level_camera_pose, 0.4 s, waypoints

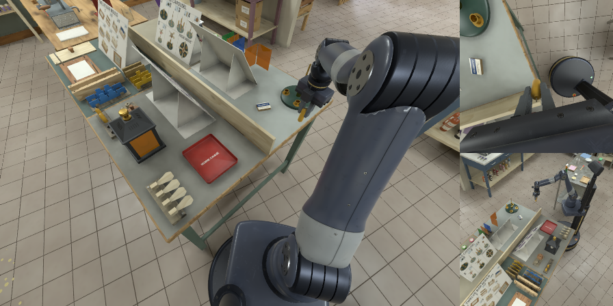R 280 510 512, -1 100 0, 62 1 -79, 19. Base. Camera 1590, 0 84 54, 100 0 0
R570628378499600500562501421019 B500500500

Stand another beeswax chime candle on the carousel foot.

R570628378499600500562501421015 B596440500
